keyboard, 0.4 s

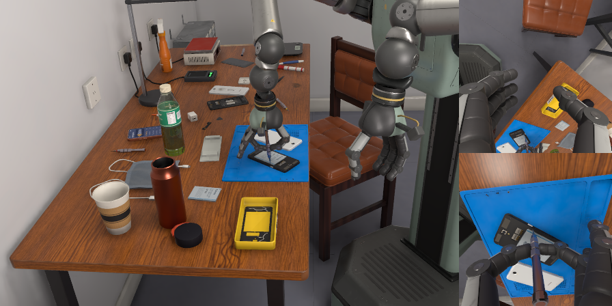R 55 710 1249, 1 100 9, -99 0 15, 5, tips 0 -13 129, 23 81 144, 0 10 131, -23 81 144. L 246 554 861, -16 98 -8, -90 -18 -40, 52, tips 0 36 145, 23 -34 146, 0 -34 146, -23 -34 146. Base. Camera 770, -4 49 87, 100 8 0

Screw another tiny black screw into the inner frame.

R> d2 w4 e51 x5 L> x1
